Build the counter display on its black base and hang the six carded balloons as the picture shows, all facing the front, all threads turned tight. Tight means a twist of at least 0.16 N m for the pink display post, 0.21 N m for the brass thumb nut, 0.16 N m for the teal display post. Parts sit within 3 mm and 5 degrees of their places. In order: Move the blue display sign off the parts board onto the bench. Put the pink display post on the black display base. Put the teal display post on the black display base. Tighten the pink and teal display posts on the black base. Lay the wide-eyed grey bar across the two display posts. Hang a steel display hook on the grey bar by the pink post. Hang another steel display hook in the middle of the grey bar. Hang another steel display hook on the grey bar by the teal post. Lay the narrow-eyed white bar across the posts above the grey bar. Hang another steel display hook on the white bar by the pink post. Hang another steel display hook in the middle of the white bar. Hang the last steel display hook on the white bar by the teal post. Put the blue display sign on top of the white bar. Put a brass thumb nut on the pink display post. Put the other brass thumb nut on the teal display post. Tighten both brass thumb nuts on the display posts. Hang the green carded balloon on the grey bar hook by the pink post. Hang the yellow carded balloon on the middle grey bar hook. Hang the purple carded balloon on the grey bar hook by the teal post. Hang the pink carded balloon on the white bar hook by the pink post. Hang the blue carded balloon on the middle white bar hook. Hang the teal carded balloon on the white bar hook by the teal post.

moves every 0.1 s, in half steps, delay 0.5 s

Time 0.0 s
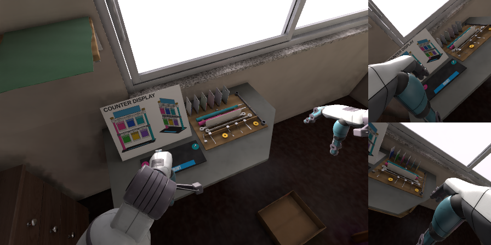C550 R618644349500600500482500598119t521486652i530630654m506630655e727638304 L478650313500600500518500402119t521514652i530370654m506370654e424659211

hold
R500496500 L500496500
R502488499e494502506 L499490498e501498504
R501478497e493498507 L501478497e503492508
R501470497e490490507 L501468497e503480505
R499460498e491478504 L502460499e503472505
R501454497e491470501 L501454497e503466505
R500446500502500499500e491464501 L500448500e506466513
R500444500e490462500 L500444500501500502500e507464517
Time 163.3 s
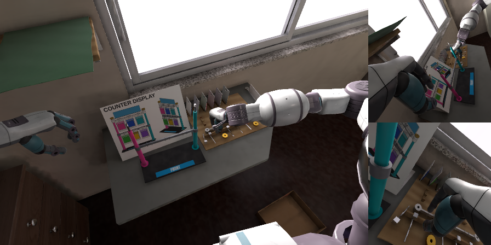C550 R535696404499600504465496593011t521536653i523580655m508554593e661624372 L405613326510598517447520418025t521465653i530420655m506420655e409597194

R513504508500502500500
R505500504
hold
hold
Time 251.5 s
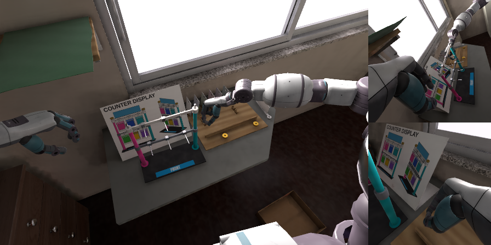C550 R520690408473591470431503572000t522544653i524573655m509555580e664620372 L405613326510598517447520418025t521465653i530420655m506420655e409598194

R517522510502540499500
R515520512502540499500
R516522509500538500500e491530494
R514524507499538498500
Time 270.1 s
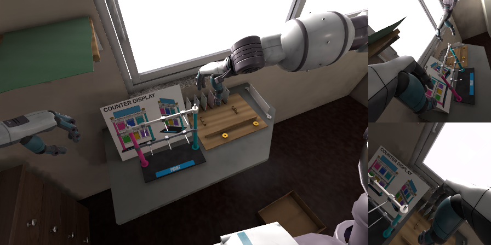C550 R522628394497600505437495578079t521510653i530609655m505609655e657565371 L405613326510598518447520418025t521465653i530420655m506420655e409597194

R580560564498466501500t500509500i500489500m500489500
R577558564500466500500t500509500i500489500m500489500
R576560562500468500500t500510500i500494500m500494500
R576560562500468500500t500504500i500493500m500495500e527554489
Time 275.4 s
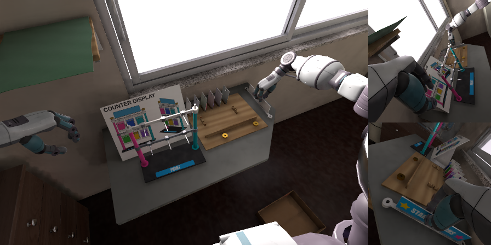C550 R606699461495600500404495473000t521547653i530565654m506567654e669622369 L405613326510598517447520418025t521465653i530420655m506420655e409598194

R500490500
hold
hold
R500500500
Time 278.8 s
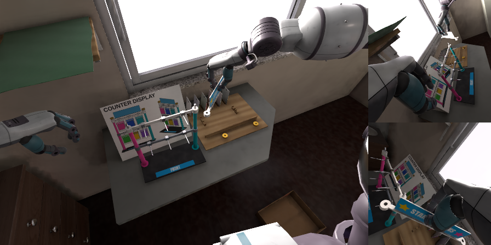C550 R522620394497600503417496555000t522548653i531564655m506567654e659559368 L405613326510598517447520418025t521465653i530420655m506420655e409598194

R393494456500534500500e358462483
R392500457502534499500t504522492e355472478
R391508460503534501500e353482471
R403512467503530501500e368488469
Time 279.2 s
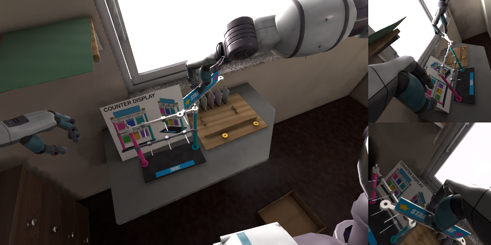C550 R501614383497600503431496573000t522548653i531564655m506567654e634548369 L405613326510598517447520418025t521465653i530420655m506420655e409598194

R423514475502522499500e397496473
R451510485502516499500e433504483
R476506492e464516497
R492502498501504502500e489516505
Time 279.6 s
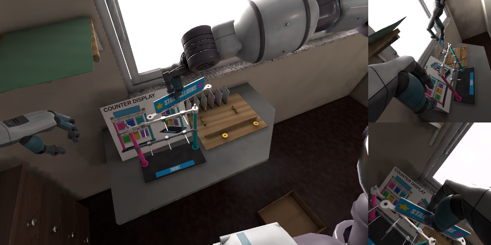C550 R479613374499600503451496587000t522548653i531564655m506567654e605542364 L405613326510598517447520418025t521465653i530420655m506420655e409598194

hold
hold
hold
hold
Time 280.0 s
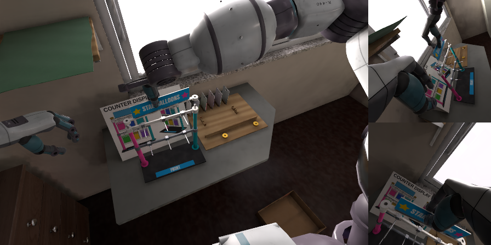C550 R465616369500600504465496594000t522548653i531564655m506567654e589543361 L405613326510598517447520418025t521465653i530420655m506420655e409598194

hold
R500506500503504501500e495510503
R502510499504508499500e489516505
R501516497506510498500e485520506
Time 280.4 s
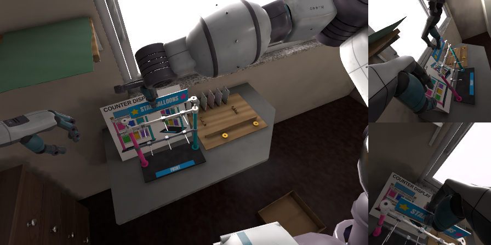C550 R465616369499600505466495594000t522548653i531564655m506567654e589544361 L405613326510598517447520418025t521465653i530420655m506420655e409598194

R499512496507510500500e483518504
R499510496506506498500e487522506
R501506497e494524509
R501506502502502499500e498526511
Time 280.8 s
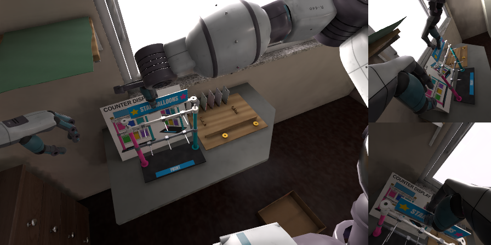C550 R465616369499600506467494594000t522548653i531564655m506567654e588546362 L405613326510598517447520418025t521465653i530420655m506420655e409598194

R501506502e498526511
R501504502500500500500e499528513
R501504502e501526512
R498502501e500524510
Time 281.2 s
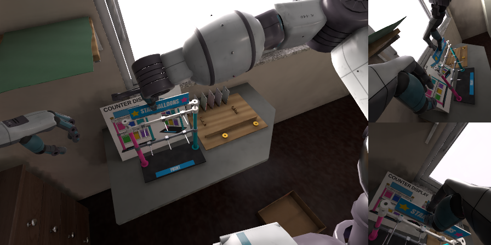C550 R465619369500600510472491596000t522548653i531564655m506567654e585550363 L405613326510598517447520418025t521465653i530420655m506420655e409598194

R498502501e497526509
R497500499e496516505
R499504498
R501502497
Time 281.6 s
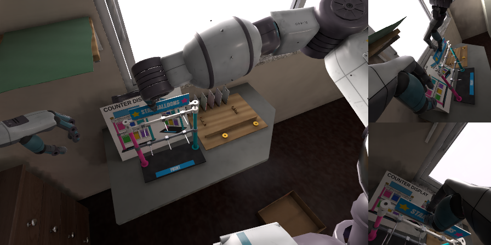C550 R465619369500599510473490596000t522548653i531564655m506567654e585555366 L405613326510598517447520418025t521465653i530420655m506420655e409598194

R502500496
R503500498
R503500501
R501502502
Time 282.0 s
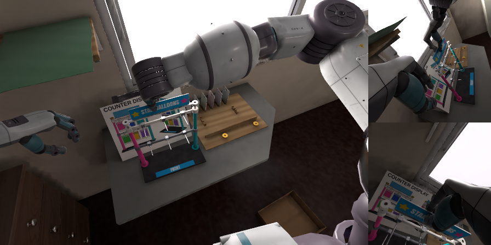C550 R464620369500600510473491596000t522548653i531564655m506567654e585559367 L405613326510598517447520418025t521465653i530420655m506420655e409598194

R499504503
R498502501
hold
hold
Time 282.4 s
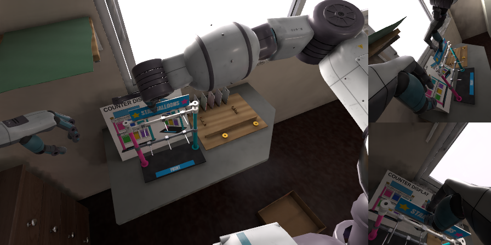C550 R465620369500599510473490596000t522548653i531564655m506567654e585559367 L405613326510598517447520418025t521465653i530420655m506420655e409598194

hold
Lt500501500i500498500m500500499
Lt499511502i498486503m500509493
Lt499529503i495469503m501523472
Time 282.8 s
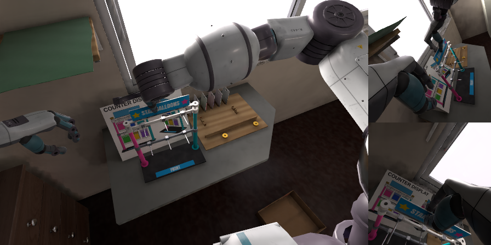C550 R465621369500600510473490596000t522548653i531564655m506567654e585559367 L405613326510598517447520418025t521465653i530420655m506420655e409598194

Lt500540500i494458498m502524453
Lt501537497i494466495m502514455
Lt501523495i496481495m501502470
Rt505522491 Lm500500485
Lm500501493
Lt500502500m500501496
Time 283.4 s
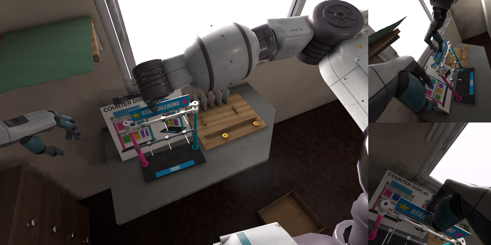C550 R465621369500600510473490596000t522548653i531564655m506567654e585559367 L405613326510598517447520418046t520483656i527397659m507438636e409598194

hold
hold
hold
hold
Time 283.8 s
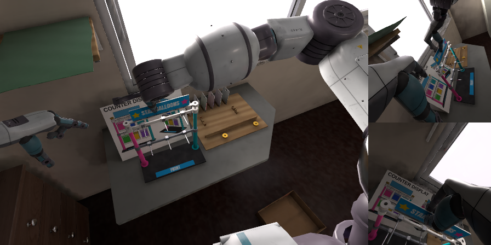C550 R465621369500599510473490596000t522548653i531564655m506567654e585559367 L405613326510598517447520418084t521513652i522371653m508445595e409598194

hold
hold
hold
hold
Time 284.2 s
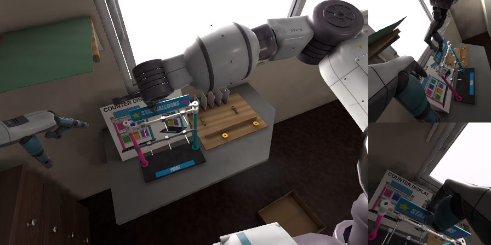C550 R465621369500599510473490596000t522548653i531564655m506567654e585559367 L405613326510598517447520418085t521514652i522371653m508446593e409598194

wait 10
R500508500 Lt500494502i500508502
R500518500 Lt500490502i500511502
R500522500e500520507 Lt500488501i500513501
R500518500t503517494i499489495m500495497e502528511 Lt500488500i500511500
R500512500t501506498i499496498m500498499 Lt500491500i500510500
Rt500499500i500501500m500501500 Lt500491500i500510500
Lt500490500i500511500
Ri500501500m500501500 Lt500490500i500511500
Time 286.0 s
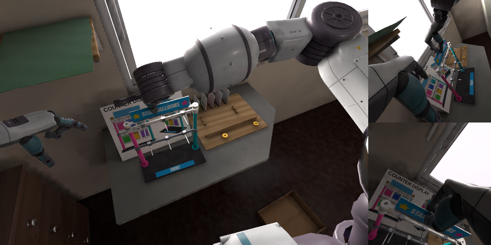C550 R465623369500599510473490596000t522548653i531564655m506567654e585561368 L405613326510598517447520418070t522504654i522382655m508446593e409598194

Rt501500500m500501500 Lt500490500i500511500
Rt500498500i500503500m500503500 Lt500491500i500511500
Rt500493500i500509500m500507500 Lt500491500i501511500
Rt500490500i500512500m500508500 Lt500491500i500505500
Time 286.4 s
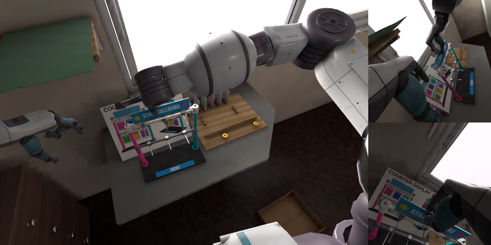C550 R465625369500599510473490596001t522546653i531566655m506568654e585564369 L405613326510598517447520418052t522493654i522395655m508446593e409598194

Rt500493500i499509500 Lt500490500i500505500
Rt500497500m500503500 Lt500500499
Rt500501500 Lt500496499i501509499m500500498
R500496500m500501500 Lt500499500i500501500m500499500
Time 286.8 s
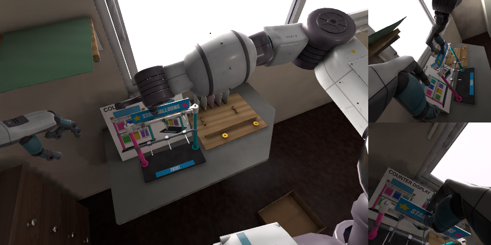C550 R465625369500599510473490596007t522543653i531570655m506572654e585564369 L405613326510598517447520418033t522481654i522409655m508446593e409598194

R500478500 Lt500496500m500500501
R502458499 Lt500499500i500499500
R511448495500496500500 Lt500494499i501506499m500500498
R520452494500494500500 Lt500498500i500499500m500499500
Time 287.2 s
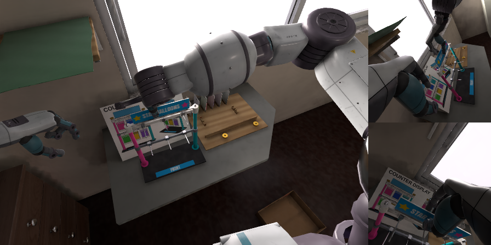C550 R465625369500599510473490596021t522537653i530578655m506578654e585564369 L405613326510598517447520418025t522475653i523414655m508446592e409598194

R517470496 Lm500500501
hold
Re501492497
hold
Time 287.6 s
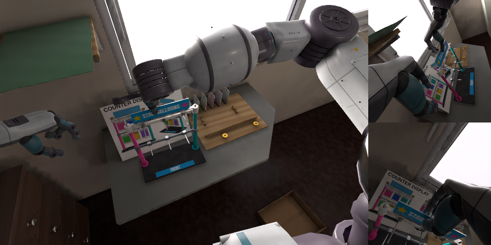C550 R465618368500599510472490595020t522538653i530578655m506578654e586561368 L405613326510598517447520418020t522471653i523416654m508446593e409598194

hold
hold
Rt499494502i499507502m500496497
Rt499479503i498524503m501482483
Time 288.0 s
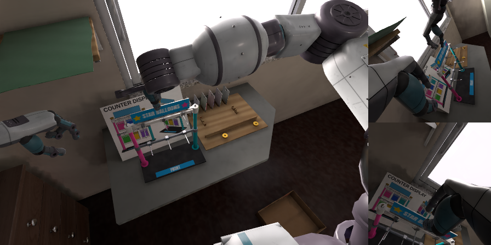C550 R467614368499600510470490595020t522538653i530578655m506578654e589559368 L405613326510598517447520418020t522470653i523414655m508446593e409598194

Rt500465502i495539501m502478462
Rt501460498i493538497m502482450
R500498500t500467496i494528495m502494458
Rm501500478
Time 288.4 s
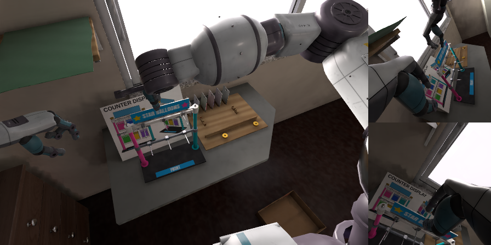C550 R467614368499600510470490595022t522537653i529580655m506578654e588559368 L405613326510598517447520418020t522470653i523414655m508446593e409598194

Rt500491498m500500491
hold
hold
hold
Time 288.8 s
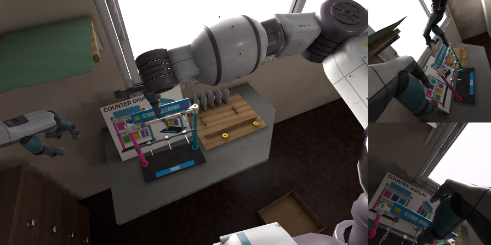C550 R467614368500600510470490595074t522495654i523623655m508554602e588558368 L405613326510598517447520418020t522470653i523414655m508446593e409598194

hold
hold
hold
hold
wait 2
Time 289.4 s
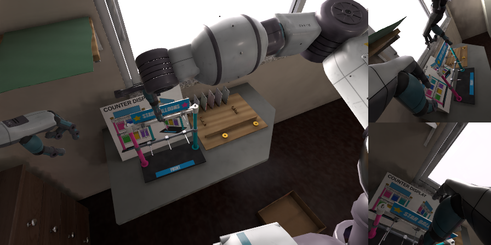C550 R467614368500600510470490595085t521486652i522629653m508554593e588558368 L405613326510598517447520418020t522470653i523414655m508446593e409598194

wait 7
R519496489500494500500t500507502i500491502
R542492476498490501500t500510502i500488502
R574488462498482501500t500513501i500486501
R592492455497476499500t500512500i500489500e596496520
R605504456496472498500t500509499i500490500e614504522
R607520462496470498500t500509500i500490500e621518522
R603540474494466499500t500509500i500489500e623540521
R598556487494464499500t500511500i500489500e628552518
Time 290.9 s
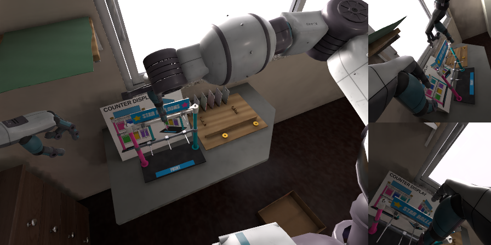C550 R475613363499600510464491593069t522496654i522617655m508554593e597558370 L405613326510598517447520418020t522470653i523414655m508446593e409598194

R590572502495464496500t500511500i500489500
R583582512495466496500t499510500i500489500
R574590520495468496500t500510500i500495500
R567594527494468499500t500509500i500495500e609576494
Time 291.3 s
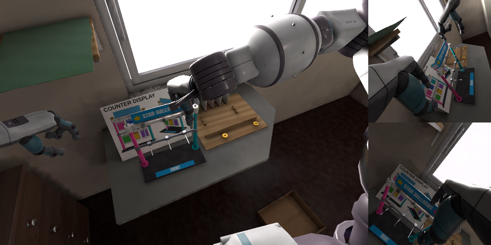C550 R496616356497600508445491583051t522508653i522604655m508554593e621561375 L405613326510598518447520418020t522470653i523414655m508446593e409598194

R560594535496468498500t500501500i500496500
R556596540497470499500t500507499i501488498m500500498
R551598543497472499500t500501500i500498500m500500501
R547598548497474499500i500499500m500500501e566558480
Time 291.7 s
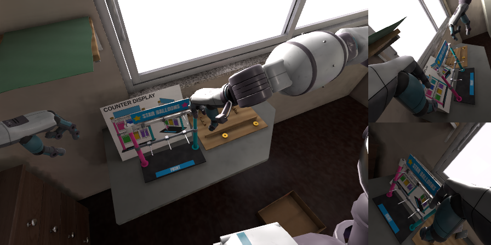C550 R513632357497600505426495567032t521520653i522592655m508554593e645576377 L405613326510598517447520418020t522470653i523414655m508446593e409598194

R542596551497474499500t501508499i501495499m500500499e559548480
R539594554499474498500t500501500i500502500m500501500e544542483
R539594558499476498500e538538484
R536594560499476498500e528532488
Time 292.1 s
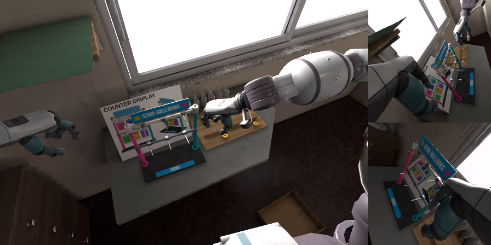C550 R525651365498600503413496550022t521527653i523584654m508554592e663591374 L405613326510598517447520418020t522470653i523414655m508446593e409598194

R535592563497476499500m500500501
R534588564499476498500
R533588567499478498500
R530584566499478498500
